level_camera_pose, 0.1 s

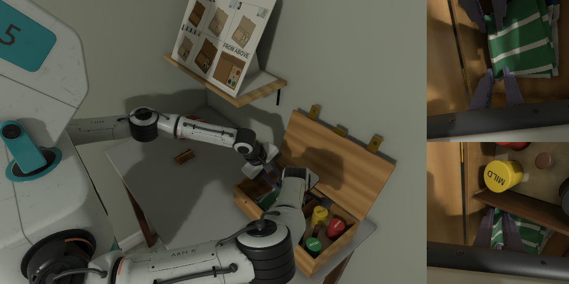R 243 764 591, 26 87 42, -72 46 -52, 18. L 187 764 671, 48 87 11, -72 46 -52, 21. Base. Camera 818, -4 64 77, 100 5 0
R561691398526587542428546448018 L547691418548587511428546448021 B500500500

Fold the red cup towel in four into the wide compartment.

R561689398526587542428546448021 L547689418548587511428546448021
